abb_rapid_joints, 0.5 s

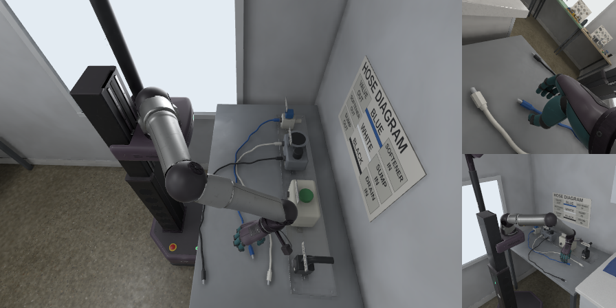R joints 62 85 47 76 102 -87 -8, 393 -331 53, 1 -1 -100, -96 -27 -1, 51, tips 15 14 124, 21 79 125, 4 80 125, -12 80 121, -28 81 109. Torso joints 855. Base. Camera 364 -591 975, -6 60 -80, 100 5 -4
MoveAbsJ [61.8,84.8,47.4,76.0,102.0,-87.0,-7.6], vmax, fine, tool0;
g_MoveTo 50.5;
Set_thumb [14.9,13.9,124.5];
Set_index [21.1,79.2,125.4];
Set_middle [4.4,79.8,124.9];
Set_ring [-12.3,80.3,121.4];
Set_little [-27.8,81.4,109.1];
Set_torso [855.4];
Set_base [0.0,0.0,0.0];

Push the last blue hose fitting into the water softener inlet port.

MoveAbsJ [60.5,87.3,46.3,73.4,101.2,-86.2,-7.6], vmax, fine, tool0;
g_MoveTo 40.1;
Set_thumb [14.9,18.9,124.4];
Set_index [21.1,73.3,125.5];
Set_middle [4.4,75.8,124.9];
Set_ring [-12.3,75.3,121.4];
Set_little [-27.9,75.4,109.1];
Set_base [0.0,0.1,0.0];
